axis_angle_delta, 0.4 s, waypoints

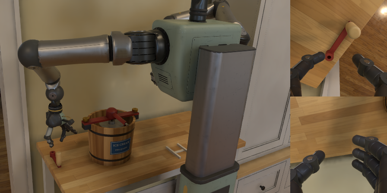R 437 -154 327, 1 1 -100, 11 99 1, 44, tips 0 -32 145, 23 30 147, 0 30 146, -23 29 147. L 440 419 110, -1 1 -100, -47 88 1, 44, tips 0 32 145, 23 -102 130, 0 -30 146, -23 -101 131. Base. Camera -790 783 806, 78 -53 -35, -54 -84 6

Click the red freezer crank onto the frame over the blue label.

right position: -0.1 0.0 0.0; rotation: 0.16 -0.96 0.21 0.1; gripper: 4.4; thumb: 0.0 0.0 0.0; index: 0.0 0.0 0.0; middle: 0.0 0.0 0.0; ring: 0.0 0.0 0.0
left position: 3.7 -0.6 -0.2; rotation: 0.01 -0.01 1.00 34.2; gripper: 4.4; thumb: 0.0 0.0 0.0; index: 0.0 -0.1 -0.1; middle: 0.0 0.1 0.0; ring: 0.0 -0.2 -0.2
base: 0.0 0.0 0.0
